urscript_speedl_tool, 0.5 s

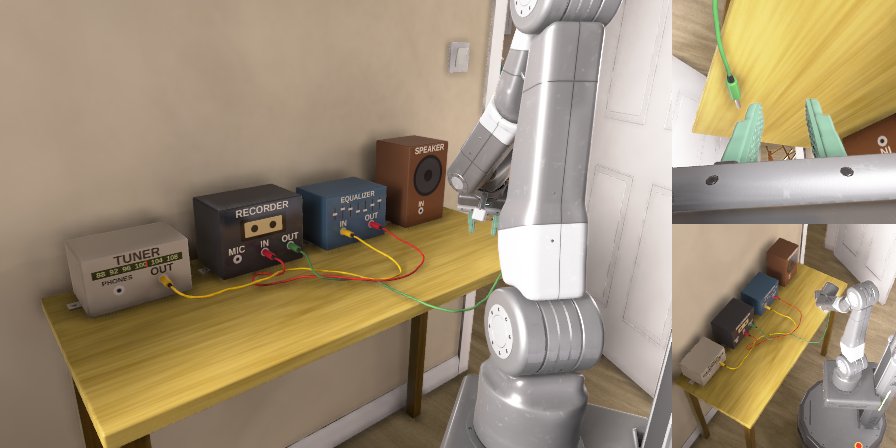R 328 366 1032, 16 84 51, -95 -1 32, 36. Camera 446, 0 33 94, 100 -1 0

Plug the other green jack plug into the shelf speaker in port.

speedl(in_tool([-0.017, -0.107, 0.062, 0.17, 0.00, 0.26]), a=5)
rq_move(170)
